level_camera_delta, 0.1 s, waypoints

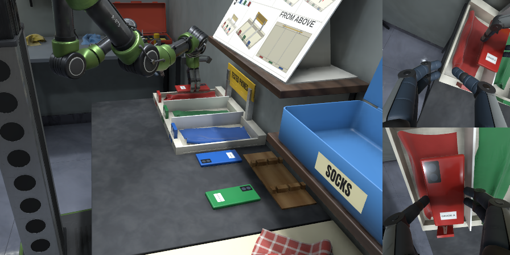R 23 529 1381, 4 100 -1, 24 -2 -97, 64, tips 0 -40 145, 12 41 146, -12 41 146. L -127 502 1461, 48 87 12, 52 -17 -84, 21, tips 0 20 145, 12 -18 146, -12 -18 146. Base. Camera 625, 2 47 88, 100 -3 0

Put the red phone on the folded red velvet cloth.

R500514517501500500485t500524495i500480497m500480497 L500499499500502500501t500500500i500500500m500500500 B500500500
